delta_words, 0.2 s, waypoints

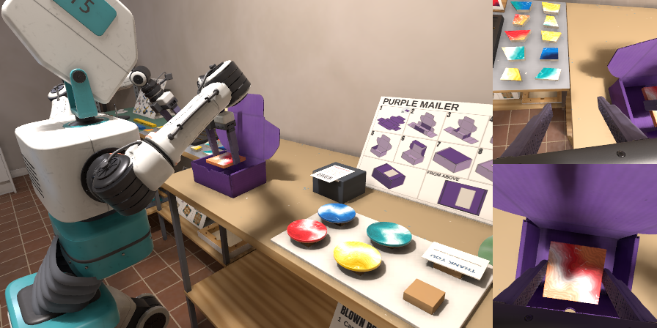R -99 364 1051, 10 99 9, 68 0 -73, 99. L -267 299 1238, 47 86 22, 67 -18 -72, 84. Base. Camera 460, -3 35 94, 100 8 0

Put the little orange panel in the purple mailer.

R left 1 down 49 away 2 tipaway 0 close 10 L right 0 B500500500
